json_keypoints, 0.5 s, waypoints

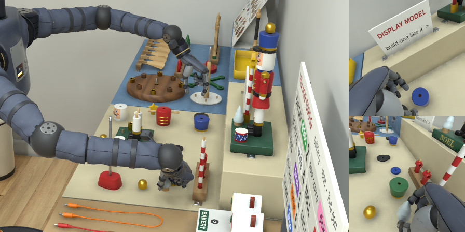R 618 -273 49, -34 28 -90, 64 77 0, 14, tips 15 27 124, 15 69 125, 6 43 65, -10 41 57, -21 40 52. L 690 225 141, -2 -24 -97, -99 11 0, 26, tips 15 -19 124, 15 -75 126, 6 -44 74, -10 -40 66, -22 -39 60. Base. Camera 668 -1728 953, -2 90 -42, 100 5 5
{"right": {"points": [658.6, -306.7, 156.7, 607.5, -286.2, 48.7, 629.2, -260.2, 48.7], "thumb": [15.1, 27.4, 124.1], "index": [15.3, 69.4, 125.2], "middle": [6.2, 43.3, 65.0], "ring": [-10.0, 40.7, 57.4], "little": [-21.1, 40.0, 52.3]}, "left": {"points": [692.4, 253.3, 257.1, 666.9, 227.1, 140.6, 712.2, 222.3, 140.6], "thumb": [15.1, -18.8, 124.1], "index": [15.2, -75.2, 125.7], "middle": [6.1, -43.5, 73.7], "ring": [-10.0, -40.0, 66.0], "little": [-21.6, -38.7, 59.5]}, "base": [0.0, 0.0, 0.000]}

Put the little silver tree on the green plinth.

{"right": {"points": [618.9, -199.1, 176.1, 570.3, -176.6, 68.2, 582.5, -160.2, 68.0], "thumb": [15.3, 35.2, 122.7], "index": [16.2, 61.4, 123.6], "middle": [6.2, 44.3, 63.1], "ring": [-9.9, 42.4, 55.7], "little": [-21.1, 41.0, 51.3]}, "left": {"points": [692.0, 253.4, 257.0, 666.7, 227.2, 140.5, 711.8, 222.4, 140.6], "thumb": [15.2, -18.0, 124.2], "index": [15.1, -75.0, 125.7], "middle": [6.1, -43.6, 73.9], "ring": [-10.1, -40.1, 66.0], "little": [-21.4, -38.7, 59.5]}}
